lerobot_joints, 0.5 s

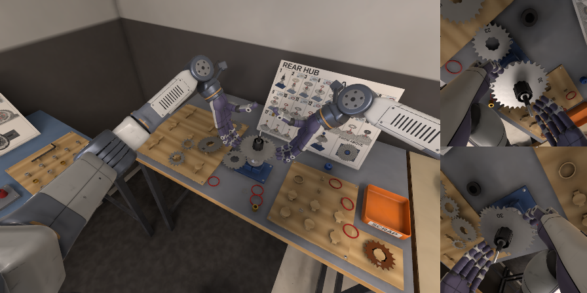R joints 83 37 -86 83 113 -60 127, 608 -32 192, 0 97 -23, 5 -23 -97, 96, tips 16 -36 106, 22 129 107, 3 130 108, -13 131 104, -31 125 84. L joints 64 21 -45 65 89 -95 108, 621 40 193, -27 -93 -25, -12 -22 97, 96, tips 15 37 107, 20 -130 107, 4 -131 108, -13 -130 105, -31 -125 83. Torso joints 709. Base. Head 13 45. Camera 129 18 596, 68 16 -71, 23 -97 0
{"right_j1.pos": 82.6, "right_j2.pos": 37.0, "right_j3.pos": -86.2, "right_j4.pos": 83.4, "right_j5.pos": 112.9, "right_j6.pos": -60.0, "right_j7.pos": 126.5, "right_grip.pos": 100, "right_thumb_x.pos": 15.5, "right_thumb_y.pos": -36.0, "right_thumb_z.pos": 105.9, "right_index_x.pos": 21.6, "right_index_y.pos": 129.4, "right_index_z.pos": 107.0, "right_middle_x.pos": 3.5, "right_middle_y.pos": 130.3, "right_middle_z.pos": 108.0, "right_ring_x.pos": -12.6, "right_ring_y.pos": 130.8, "right_ring_z.pos": 104.3, "right_little_x.pos": -30.9, "right_little_y.pos": 124.7, "right_little_z.pos": 83.8, "left_j1.pos": 64.2, "left_j2.pos": 21.0, "left_j3.pos": -45.1, "left_j4.pos": 65.0, "left_j5.pos": 89.2, "left_j6.pos": -94.9, "left_j7.pos": 107.8, "left_grip.pos": 100, "left_thumb_x.pos": 15.5, "left_thumb_y.pos": 36.7, "left_thumb_z.pos": 106.7, "left_index_x.pos": 20.5, "left_index_y.pos": -129.5, "left_index_z.pos": 106.9, "left_middle_x.pos": 3.9, "left_middle_y.pos": -130.6, "left_middle_z.pos": 107.8, "left_ring_x.pos": -12.5, "left_ring_y.pos": -130.3, "left_ring_z.pos": 104.8, "left_little_x.pos": -30.9, "left_little_y.pos": -125.0, "left_little_z.pos": 83.4, "t1.pos": 708.9, "forward.pos": 0.0, "left.pos": 0.0, "turn_left.pos": 0.0, "pan.pos": 13.1, "tilt.pos": 45.4}

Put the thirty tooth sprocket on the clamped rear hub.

{"right_j1.pos": 81.8, "right_j2.pos": 37.0, "right_j3.pos": -85.6, "right_j4.pos": 83.4, "right_j5.pos": 113.6, "right_j6.pos": -59.0, "right_j7.pos": 125.6, "right_grip.pos": 100, "right_thumb_x.pos": 15.1, "right_thumb_y.pos": -36.2, "right_thumb_z.pos": 106.7, "right_index_x.pos": 20.2, "right_index_y.pos": 128.3, "right_index_z.pos": 108.0, "right_middle_x.pos": 5.1, "right_middle_y.pos": 121.5, "right_middle_z.pos": 112.0, "right_ring_x.pos": -12.2, "right_ring_y.pos": 130.5, "right_ring_z.pos": 104.8, "right_little_x.pos": -30.9, "right_little_y.pos": 124.9, "right_little_z.pos": 83.6, "left_j1.pos": 63.7, "left_j2.pos": 20.7, "left_j3.pos": -44.6, "left_j4.pos": 65.0, "left_j5.pos": 89.9, "left_j6.pos": -94.5, "left_j7.pos": 107.5, "left_grip.pos": 100, "left_thumb_x.pos": 15.5, "left_thumb_y.pos": 36.9, "left_thumb_z.pos": 106.5, "left_index_x.pos": 19.8, "left_index_y.pos": -129.0, "left_index_z.pos": 107.4, "left_middle_x.pos": 5.9, "left_middle_y.pos": -121.4, "left_middle_z.pos": 112.1, "left_ring_x.pos": -12.5, "left_ring_y.pos": -130.5, "left_ring_z.pos": 104.7, "left_little_x.pos": -31.1, "left_little_y.pos": -124.7, "left_little_z.pos": 82.7, "t1.pos": 708.8, "forward.pos": -0.2, "left.pos": 0.0, "turn_left.pos": 0.0, "pan.pos": 13.1, "tilt.pos": 45.4}
